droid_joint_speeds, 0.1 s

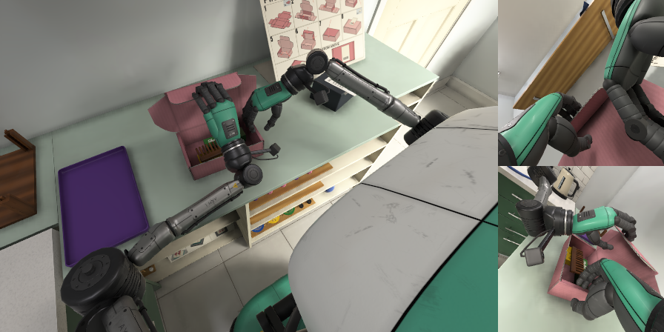R joints 64 46 -44 97 94 -71 -33, 534 -115 973, 5 17 -98, 31 93 18, 27, tips 15 26 124, 21 68 125, 4 68 126, -12 68 122, -27 70 110. L joints 78 26 -92 104 -51 -83 89, 601 -6 1074, 99 10 -13, -15 15 -98, 39, tips 15 -22 124, 22 -77 124, 4 -75 125, -12 -74 121, -28 -74 109. Torso joints 225. Base. Camera 144 133 1464, 49 -26 -83, -50 -86 -3

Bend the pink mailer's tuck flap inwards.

[-0.02, 0.01, 0.00, 0.02, 0.00, 0.01, 0.00, 0.73, 0.000, 0.000, 0.000, 0.000, 0.000, 0.000, -0.011, -0.004, 0.004, 0.000, 0.000, 0.000, 0.000, 0.000, 0.000, -0.11, 0.12, -0.07, 0.79, -0.11, -0.48, -0.48, 0.64, 0.000, 0.000, 0.000, 0.001, 0.012, 0.005, 0.000, 0.000, 0.000, 0.000, 0.000, 0.000, 0.000, 0.000, 0.000, 0.004, 0.000, 0.000, 0.00]
